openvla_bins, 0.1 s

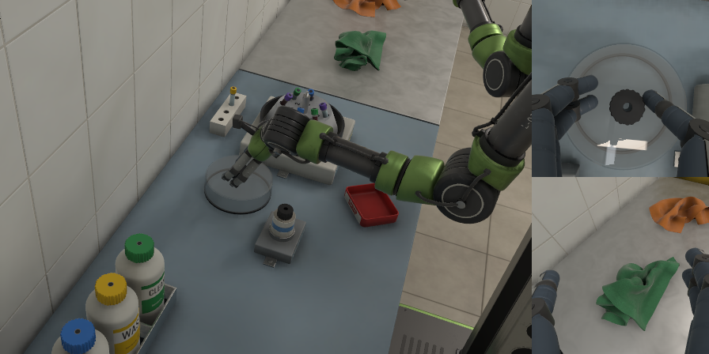R 322 -526 1753, -43 -13 89, 90 -16 41, 126, tips 0 -75 146, 12 74 147, -12 74 147. L -66 -17 1393, -57 51 64, 30 -60 74, 46, tips 0 32 145, 12 -31 146, -12 -31 147. Base. Camera 973, 11 -75 -65

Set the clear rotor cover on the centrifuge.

128 128 128 128 128 128 255 128 128 128 128 128 128 128 128 128 129 123 124 128 128 128 94 128 128 128 128 128 128 128 128 128 128 128 128
